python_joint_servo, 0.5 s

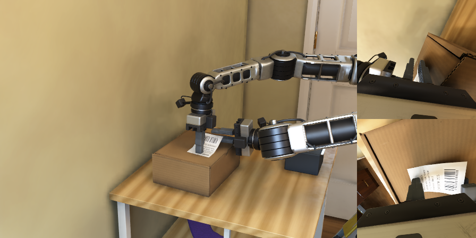R joints 93 -3 -103 42 -76 80 58, 571 10 110, 2 7 -100, -25 -97 -7, 0. L joints 76 6 -112 95 -17 -82 27, 535 -78 129, 98 -21 -6, -8 -10 -99, 14. Torso joints 358. Base. Camera 337 1217 652, 23 -91 -34, -97 -24 0
right.servo_j([1.629, -0.049, -1.793, 0.730, -1.327, 1.403, 1.011])
right.gripper.move(0.000)
left.servo_j([1.319, 0.100, -1.947, 1.655, -0.291, -1.433, 0.477])
left.gripper.move(0.014)
torso.move(0.358)
base.move(0.000, 0.000, 0.000)

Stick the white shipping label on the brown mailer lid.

right.servo_j([1.627, -0.049, -1.793, 0.728, -1.326, 1.402, 1.010])
left.servo_j([1.298, 0.062, -1.941, 1.696, -0.288, -1.510, 0.435])
left.gripper.move(0.017)
